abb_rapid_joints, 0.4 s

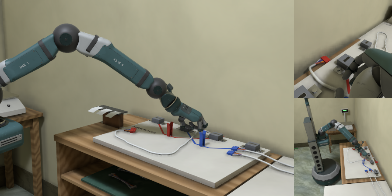R joints 53 49 76 9 43, 538 -576 44, 48 4 -88, 8 -100 -1, 11, tips 18 28 107, 18 65 108, 7 44 74. Torso joints 478. Base. Camera -754 -1106 505, 84 48 -24, 50 -86 2
MoveAbsJ [52.9,49.0,76.4,9.2,42.6], vmax, fine, tool0;
g_MoveTo 11.3;
Set_thumb [17.6,28.4,106.9];
Set_index [17.6,65.4,107.8];
Set_middle [6.6,43.9,73.8];
Set_torso [478.3];
Set_base [0.0,0.0,0.0];

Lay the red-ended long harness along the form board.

MoveAbsJ [52.4,52.4,75.3,6.5,42.8], vmax, fine, tool0;
g_MoveTo 4.0;
Set_thumb [17.6,33.4,105.9];
Set_index [17.6,60.4,107.8];
Set_middle [6.6,43.9,73.9];
